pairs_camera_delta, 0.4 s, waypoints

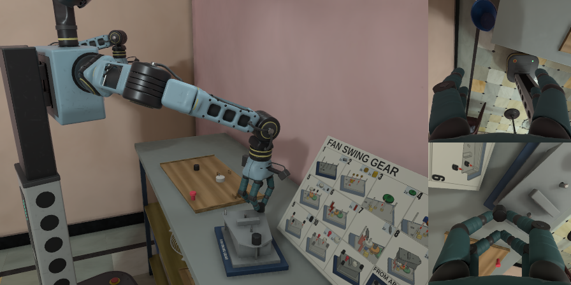R 113 163 969, -5 93 37, -68 23 -69, 16, tips 18 -16 130, 19 16 131, -19 6 127, -19 -4 127. L -426 -258 1629, 1 95 31, 57 25 -78, 112, tips 19 66 131, 19 -66 131, -19 -66 131, -19 66 131. Base. Camera 555, -1 -95 -31

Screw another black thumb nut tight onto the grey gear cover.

R: position x=+2 y=-1 z=+1 rotation rx=+0.1 ry=+5.6 rz=+1.6 grip=-15 thumb thumb_x=+0 thumb_y=+11 thumb_z=-4 index index_x=+0 index_y=-19 index_z=-9 middle middle_x=+0 middle_y=-11 middle_z=-6 ring ring_x=+0 ring_y=+11 ring_z=-6 | L: position x=+0 y=+0 z=+0 | base forward=+0 left=+0 turn_left=+0.0
